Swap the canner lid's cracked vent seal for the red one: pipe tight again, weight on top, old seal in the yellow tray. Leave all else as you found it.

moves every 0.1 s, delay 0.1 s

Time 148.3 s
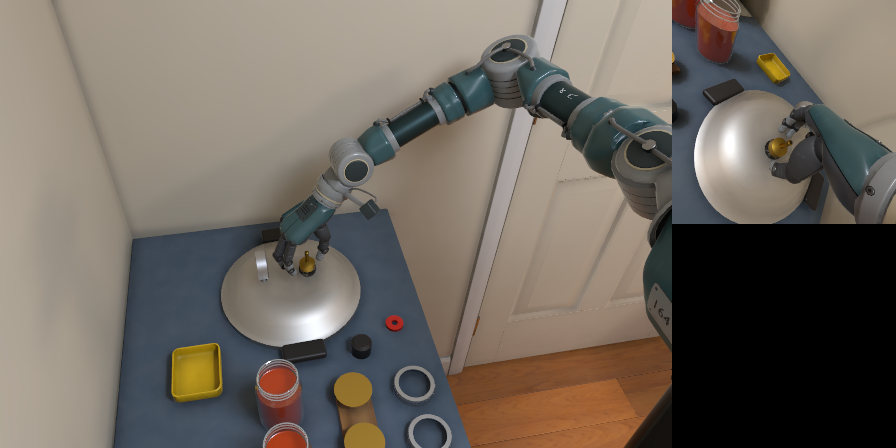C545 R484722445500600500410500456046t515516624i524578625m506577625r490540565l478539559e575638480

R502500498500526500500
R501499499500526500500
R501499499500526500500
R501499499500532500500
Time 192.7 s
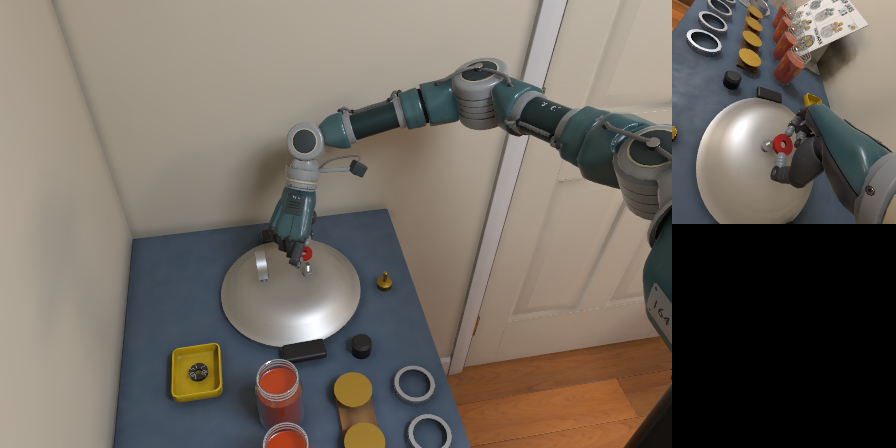C545 R483720446501600500474500403016t517525607i517568608m506545565r490543557l479542552e562645473

R505503497
R505503496
R505503497
R503504497
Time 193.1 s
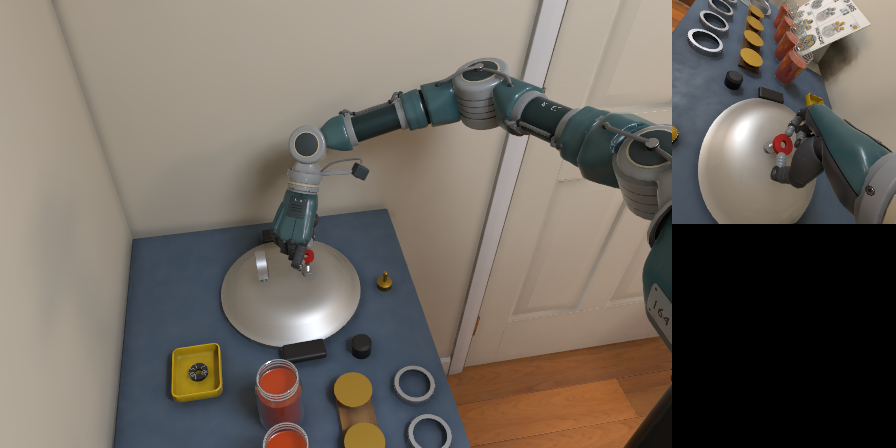C545 R484721445501600500474501403016t517525607i517568608m506545565r490543557l479542552e563645473

R502504499
R501505499
R501505499
R501505499
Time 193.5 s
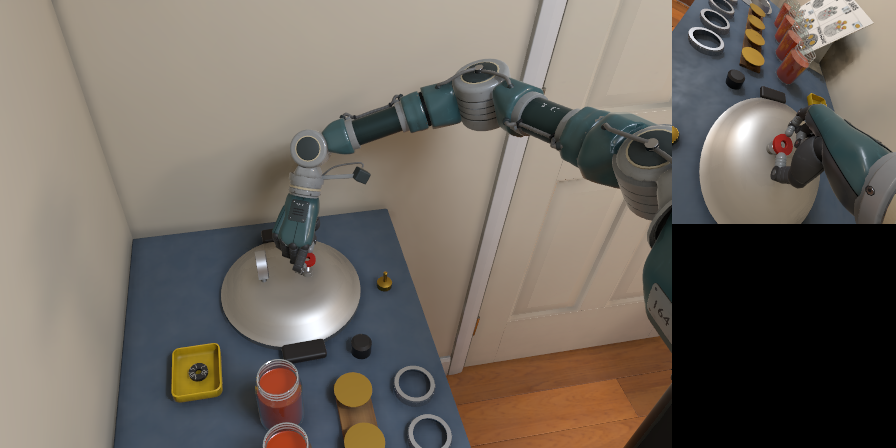C545 R484724445501600500474501403016t517525607i517568608m506545565r490543557l479542552e563646473

R501504499
R501504499
R502505499
R502506499
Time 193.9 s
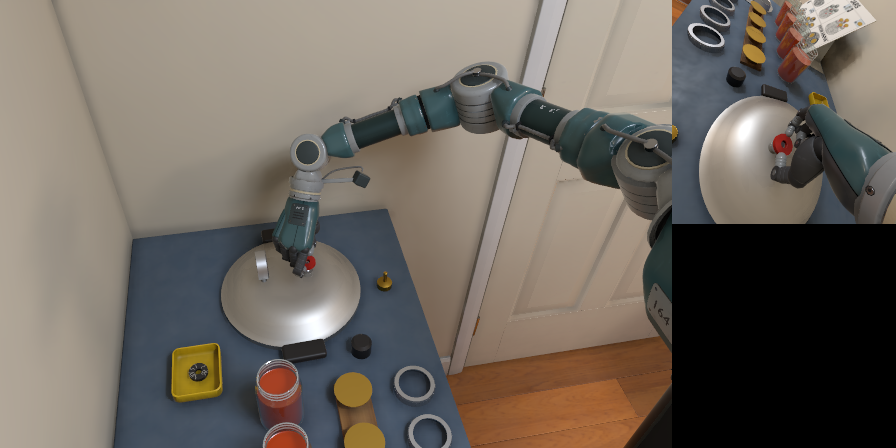C545 R484726445501600500474500403016t517525607i517568608m506545565r490543557l479542552e562647472

R501505499
R501504499
R501504499
R501504499
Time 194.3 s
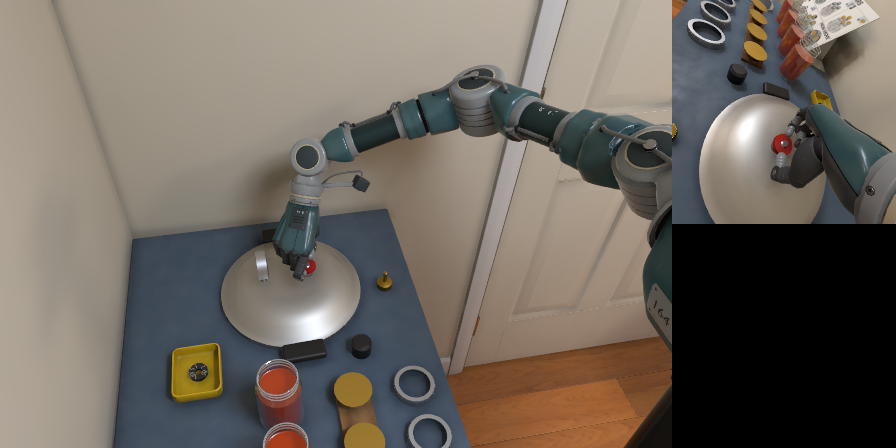C545 R484728445501600500474501403016t517525607i517568608m506545565r490543557l479542552e562648472

R501504499
hold
hold
R501499499
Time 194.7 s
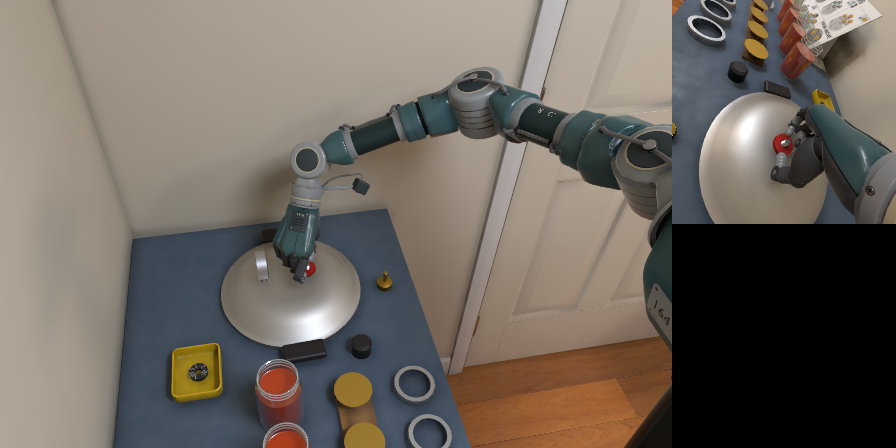C545 R484730445501600500474501403016t517525607i517568608m506545565r490543557l479542552e562649471

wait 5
Rt500501500i501497499
Rt500501500i500499500
Rt500499500i500501500
Rt500498500i500502500
Rt500497500i500502500
Rt499497500i499503500
Rt499494500i499507500m500499503r500499502l500499502
Rm500499505r500498504l500498504
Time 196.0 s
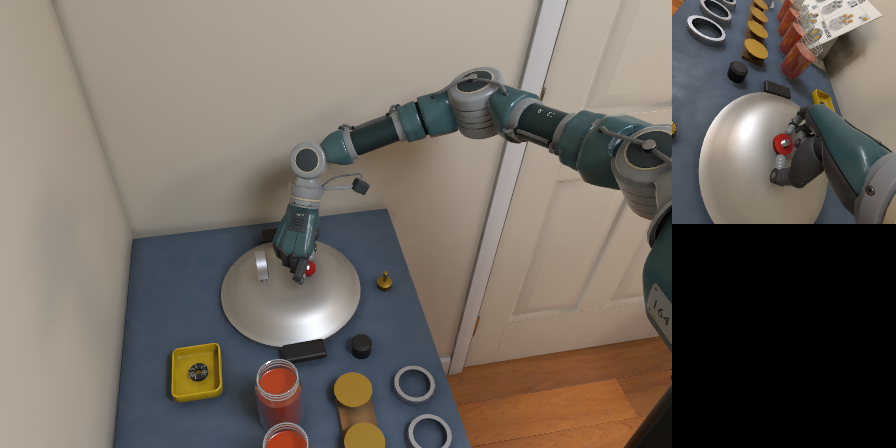C545 R484730445501600500474501403022t517521607i517572608m506545565r490543557l479541552e562649471

Rm500500506r500499504l500499503
Rm500500506r500500504l500500503
Rr500501503l500500503
R502498499r500500502l500500502
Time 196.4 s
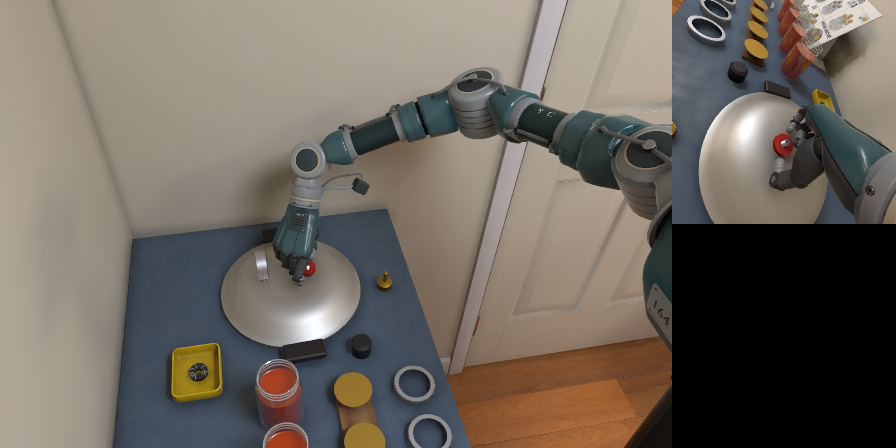C545 R484730445501600500474500403029t516517607i516577608m506544572r490541562l478540556e562649471

R502495499m500500501r500500502l500500502
R502489500
R501482499m500500501
R501477499r500499501l501499501
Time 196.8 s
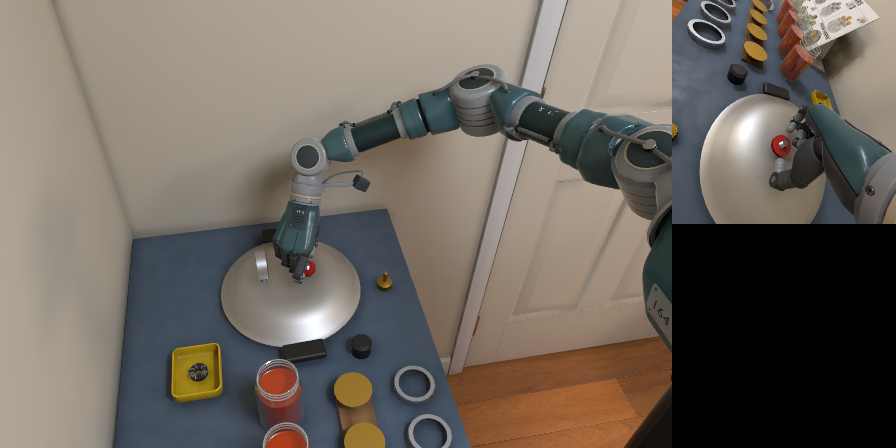C545 R484727445501600500474501403029t516517607i516577608m506544574r490541565l478540559e562648472

R508477499
R522483501r500499501
R536491503
R545498504500501501500
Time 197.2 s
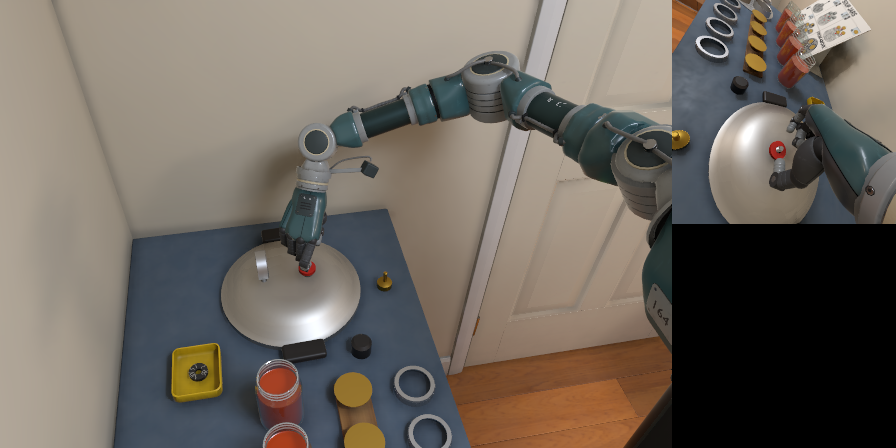C545 R489719445500600501474501403029t516517607i516577608m506544574r490540566l479539560e567643476

R548503504
R548505504
R544506504
R539506503499501500500
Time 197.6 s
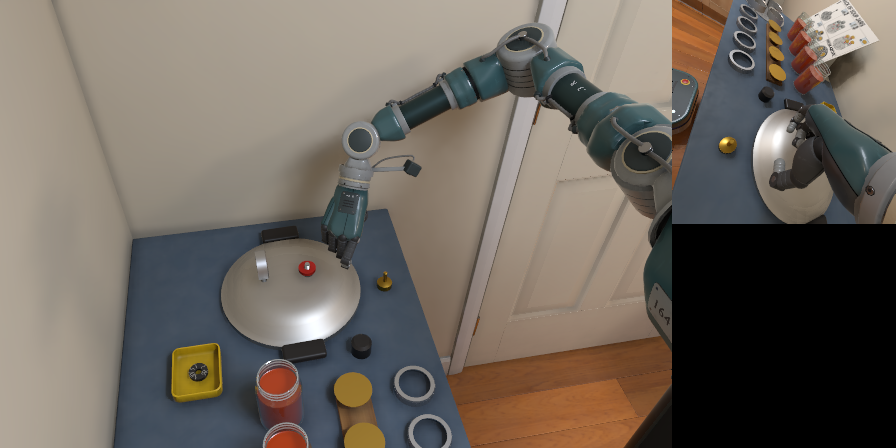C545 R509720448499600501473501404029t516517607i516577608m506544574r490540566l479539560e582634482

R533505502
R527504502
R519503501
hold
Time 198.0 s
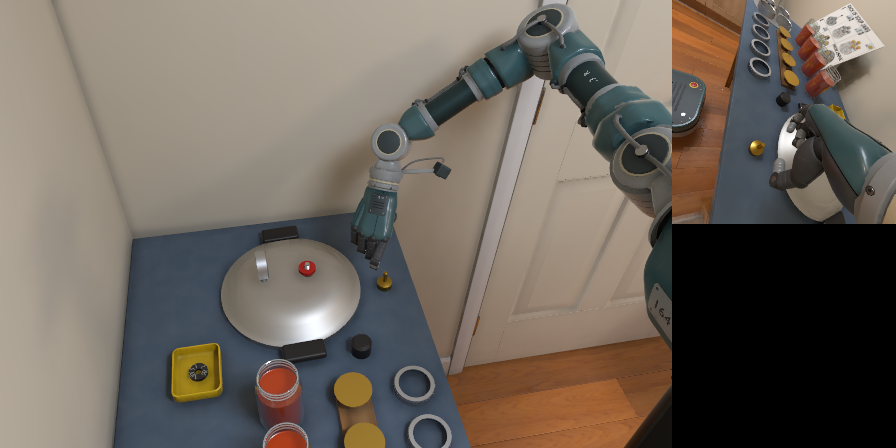C545 R521722449499600500473500404029t516517607i516577608m506544574r490540566l479539560e590627484

R503500499
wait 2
Ri500500501
Rt501497507i500506509m499500510
Rt502488515i502517516m499509531
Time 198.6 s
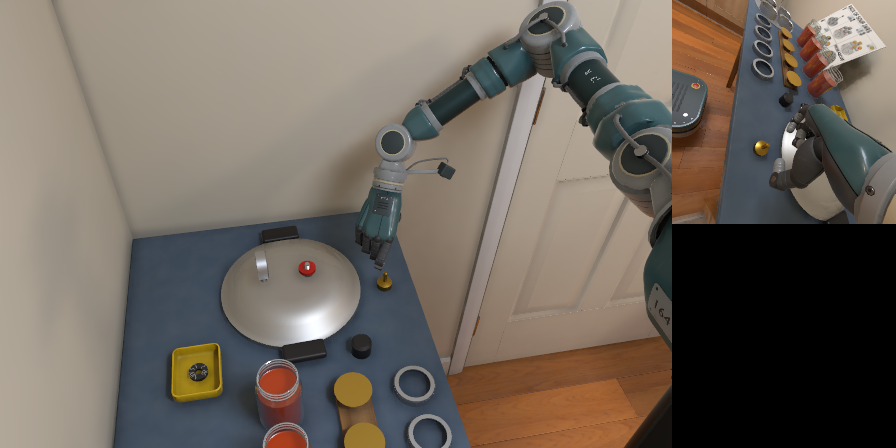C545 R522723449499600500473500404029t516517607i516577608m506544574r490540566l479539560e591626484

Rt500478516i506524514m499536546
Rt498477509i505518506m501560538
Rt498484502i503510500
Rt499492499i503503499m501530503
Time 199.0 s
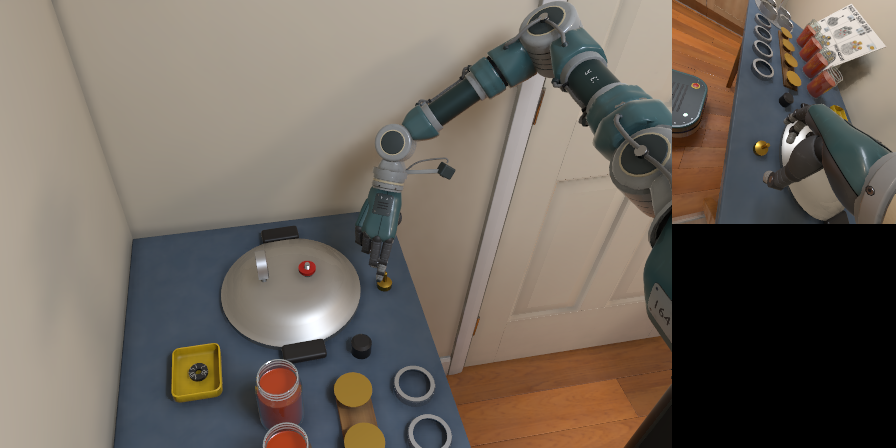C545 R522723449499600500473500404079t516495624i521603625m505576622r490540566l479539560e591626484

hold
hold
R503511496t500505501i501496500m500494499
R504522494t499511501i500490500m500488499
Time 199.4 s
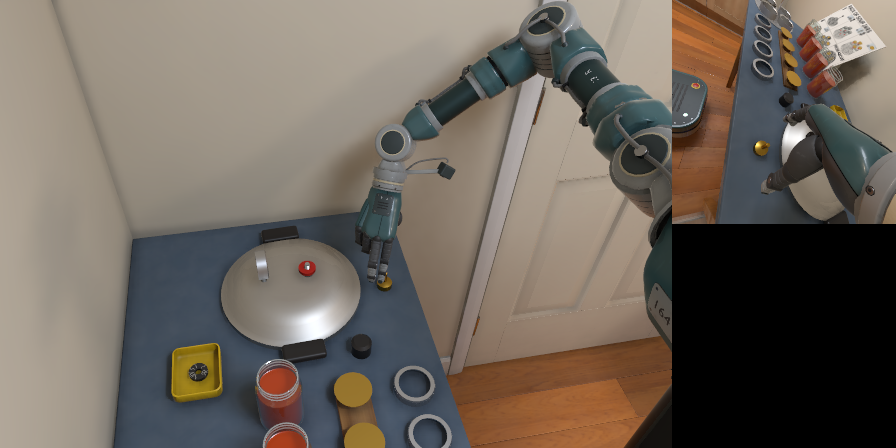C545 R522723449499600500473500404096t516488623i523604625m506606626r490540566l479539560e591626484

R504530493t499516501i500490500m500488500
R502530495501500500500t500513500m500488500
R502526497t500512500i501493499m500487500
R501519498t500512500i500489500m500488500
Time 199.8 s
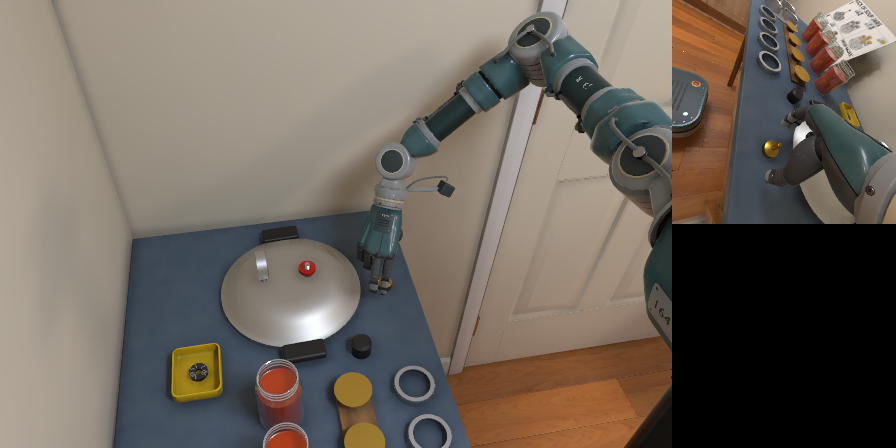C545 R524734447500600500473500404073t515503624i523592626m506592625r490540566l479539560e587631484

R501510499t500506500i500489500m500490500
R501503499t500504500i500495500m500495500
Rt500503500i500495500m500497500
Ri500498500
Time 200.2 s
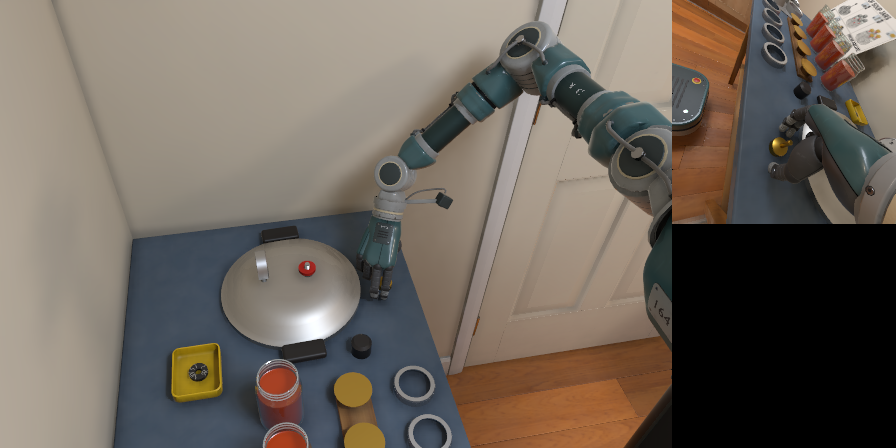C545 R524739447500600500473500404052t515513624i524581626m506579625r490540566l479539560e585634483

Rt500501500i500498500m500498500
Rt500505500i500494500m500493500
Rt500511500i500488500m500489500
Rt500511500i500488500m500489500
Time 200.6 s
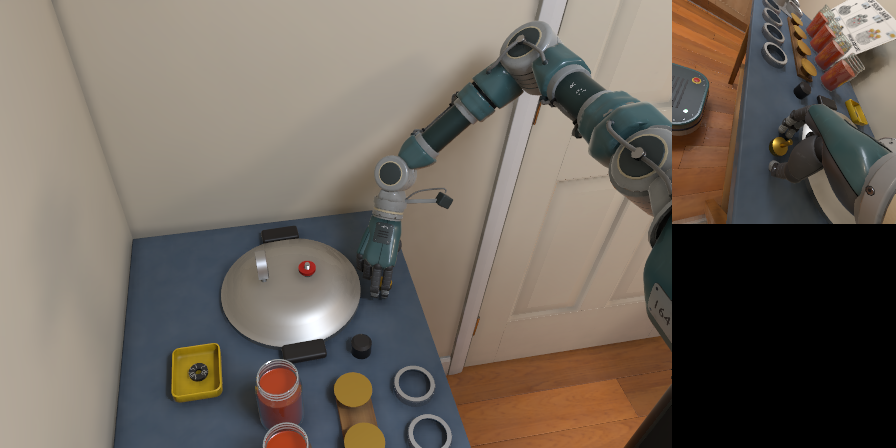C545 R524739447500600500473500404042t515517624i524575626m506574625r490540566l479539560e585634483

Rt500510500i500494500m500495500
Rt500504500i500495500m500496500
Rt500500499i500497499m500499500
Rt501507498i499493498m500496499r500500499l500500499
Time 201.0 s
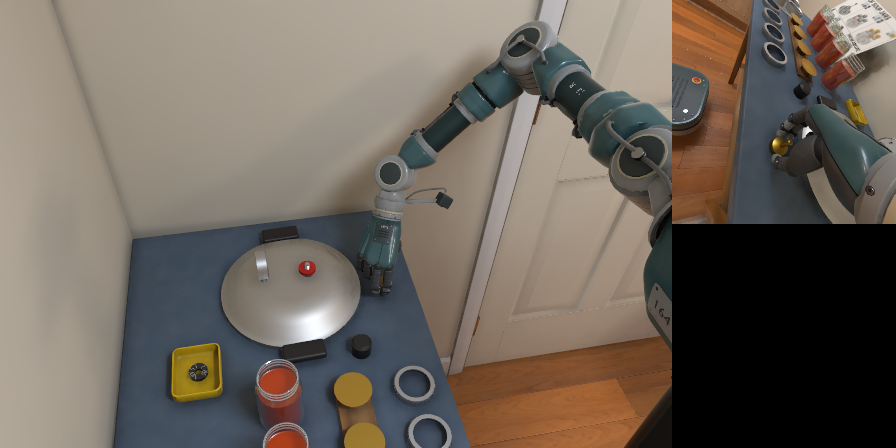C545 R524739447500600500473500404025t515526625i524567626m506566625r490540566l479539560e585634483

Rt502516495i499491497m500493497r500500497l500500497
Rt502520494i499491497m500492496l501500497
Ri499491497m500494497r500500497
R501494499i498489497m500493498r500500497l501501497
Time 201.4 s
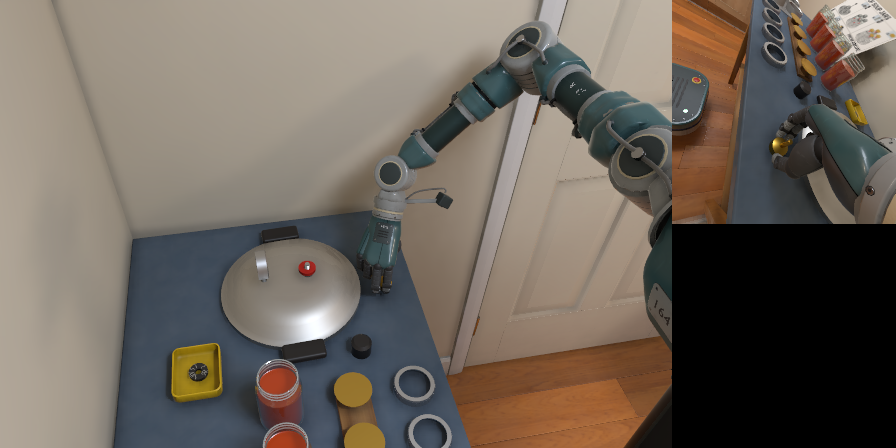C545 R524739447500600500473500404022t515527624i524565625m506563624r490540563l479539557e585634483

R501487499
R495480498500492500500r500500497l500500498
R486477497500479500500m499492497r500500497l500500498
R473476496500469500500
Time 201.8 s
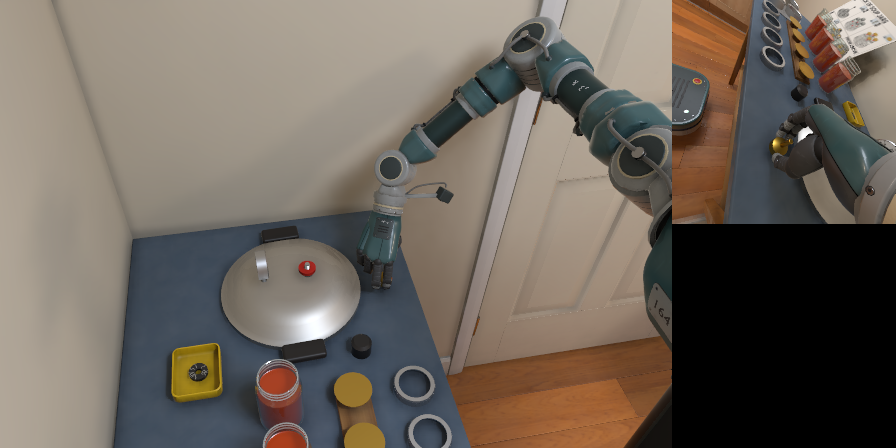C545 R523735447499600500476500403022t515528624i524565625m506564625r490540560l479540554e586632483

R464475495500464499500e462525486
R458474495501462499500t502518495r499501498l500501498e451526479
R455475495501461500500e443523471
R457477494501461500500
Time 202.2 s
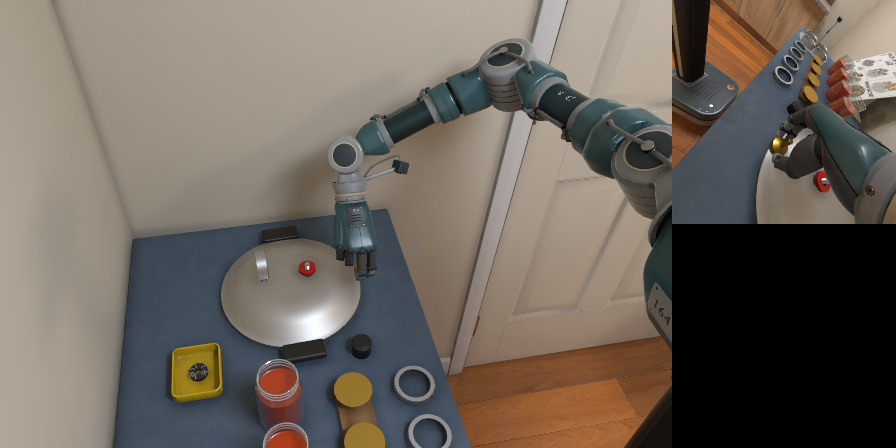C545 R509725446500600500524500403021t515528624i524565625m505563625r490540558l479540552e572641478

R459479494501461500500r500502499l500501499
R463482495501461500500
R467486495501462500500
R475490495501471500500
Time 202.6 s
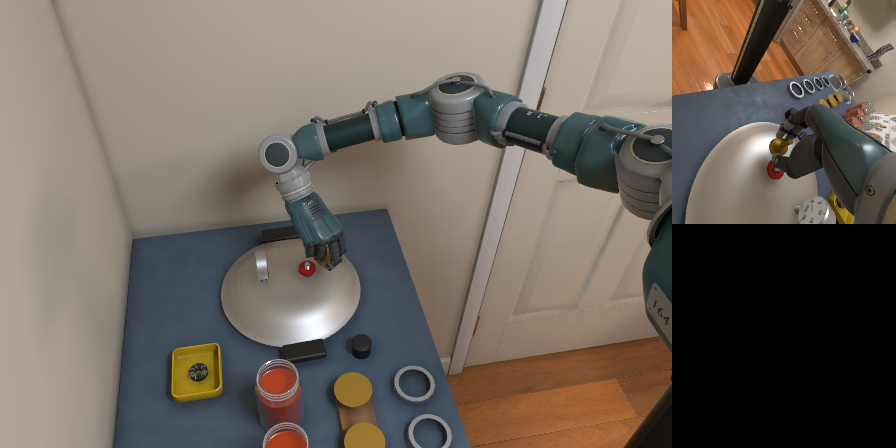C545 R491717444500600500572500430021t515528624i524565625m505563625r490542556l478542551e549647462

R482495496501483500500
R490498498
R497499499
hold
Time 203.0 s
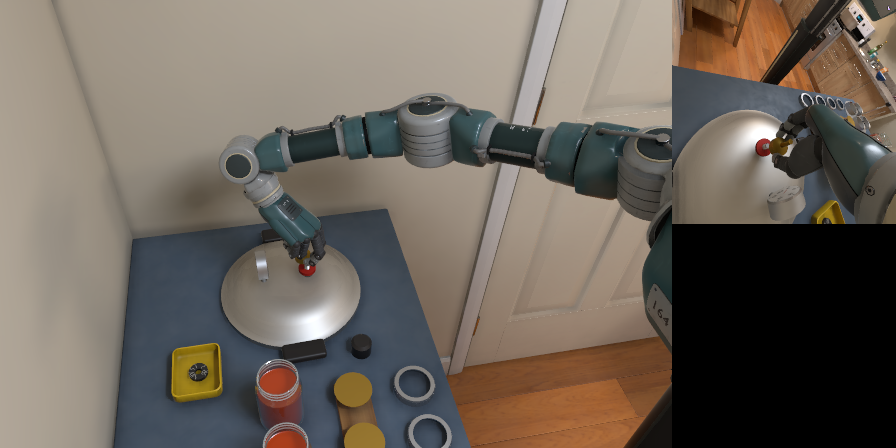C545 R483715443500600500588500453021t515528624i524565625m505563625r490542556l478542551e537647449

hold
R502499499500499501500
R502500499500499500500
R504501501500500499500
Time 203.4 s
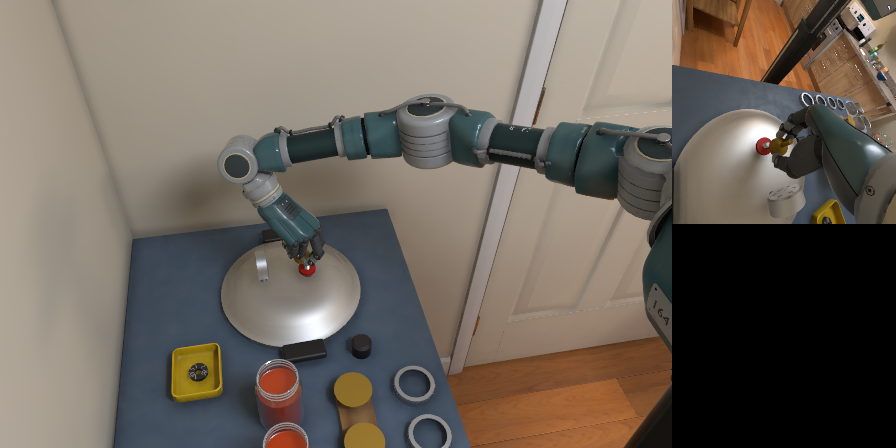C545 R482715443500600500588500453021t515528624i524565625m505563625r490542556l478542551e537647449

R505502502499500499500
R506502503499500499500
R506502502499500498500
R506502501
